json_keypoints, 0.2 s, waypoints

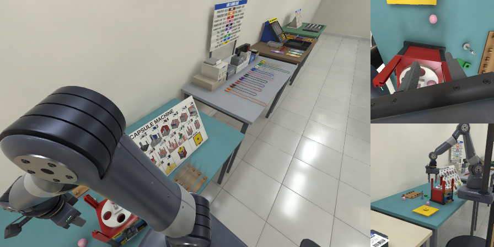R 373 234 966, 0 -2 -100, 97 24 -1, 50. Base. Camera -5 93 1560, 47 -54 -70, -75 -66 0
{"arm": {"points": [373.8, 235.6, 1085.9, 339.2, 225.2, 966.1, 407.4, 242.0, 965.6]}, "base": [0.0, 0.0, 0.000]}

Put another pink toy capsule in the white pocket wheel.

{"arm": {"points": [375.7, 256.0, 1037.3, 340.3, 251.3, 917.5, 410.1, 259.7, 917.1]}, "base": [0.0, 0.1, 0.000]}
